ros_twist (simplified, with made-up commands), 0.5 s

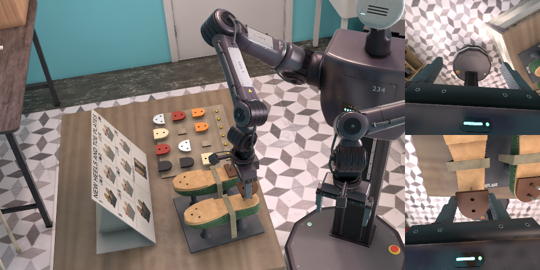R 430 -278 1004, 0 0 -100, -75 -66 0, 58. L 511 34 1108, 0 0 -100, 0 -100 0, 110. Base. Camera 1447 171 2241, -64 -36 -67, -43 90 -8

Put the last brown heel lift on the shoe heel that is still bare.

right_twist: {linear: {x: 0.004, y: 0.000, z: -0.040}, angular: {x: 0.00, y: 0.00, z: 0.00}}
right_gripper: {position: 0.047}
left_twist: {linear: {x: -0.001, y: 0.000, z: 0.000}, angular: {x: 0.00, y: 0.00, z: 0.00}}
left_gripper: {position: 0.110}
cmd_vel: {linear: {x: 0.000, y: 0.000}, angular: {z: 0.000}}
